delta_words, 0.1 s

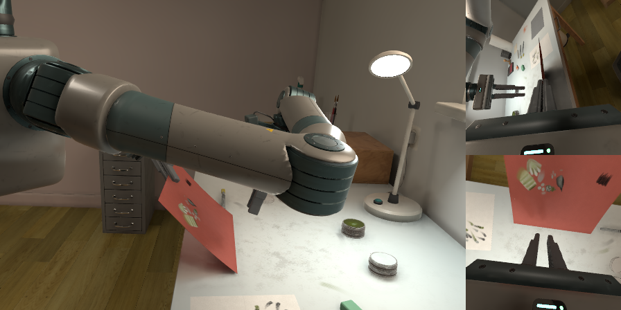R 69 381 875, -30 95 -1, -3 0 100, 20. L -130 333 906, 55 56 -62, -73 68 -2, 2. Camera 494, 1 28 96, 100 -5 0

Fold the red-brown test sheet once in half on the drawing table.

R right 3 up 2 near 1 tipleft 1 L right 2 up 41 tipnear 1 tipleft 13 close 2
